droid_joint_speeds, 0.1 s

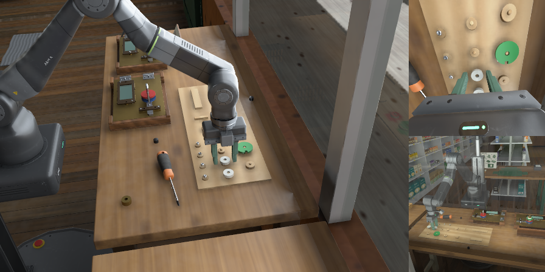R joints 10 56 66 0 58 -100, 648 -172 22, 0 0 -100, 100 -1 0, 42. Torso joints 503. Base. Camera 480 -1080 815, 10 79 -61, 99 -16 -4

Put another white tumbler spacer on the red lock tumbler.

[0.00, 0.01, -0.02, 0.00, 0.02, 0.00, 0.79, 0.000, 0.000, 0.000, 0.00]
